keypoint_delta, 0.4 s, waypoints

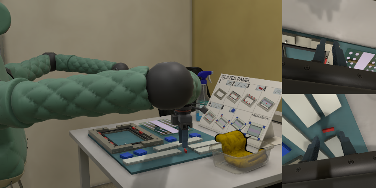R 156 424 1228, 0 100 0, 12 0 -99, 46. L -109 383 1627, 0 100 0, 90 0 44, 18. Camera 476, -1 18 98, 100 3 0

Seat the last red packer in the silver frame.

R501505500501501500500501499 L500500500
